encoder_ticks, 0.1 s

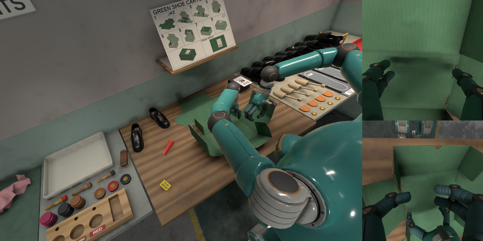R joints 94 64 -78 113 104 -69 -24, 409 -102 142, -9 28 -96, 1 96 28, 38, tips 0 -28 130, 12 27 131, -12 27 131. L joints 94 10 -76 47 -96 82 -34, 541 -66 36, -1 0 -100, 1 -100 0, 113, tips 0 65 145, 12 -68 146, -12 -62 147. Torso joints 465. Base. Camera -28 460 824, 67 -26 -70, -48 -87 -14
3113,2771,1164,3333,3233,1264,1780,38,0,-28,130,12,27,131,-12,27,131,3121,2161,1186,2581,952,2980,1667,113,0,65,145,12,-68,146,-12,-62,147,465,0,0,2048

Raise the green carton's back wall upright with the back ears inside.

3111,2771,1164,3332,3235,1264,1778,38,0,-28,129,12,27,131,-12,27,131,3119,2161,1187,2580,952,2979,1665,98,0,55,147,12,-61,148,-12,-57,148,465,0,0,2048
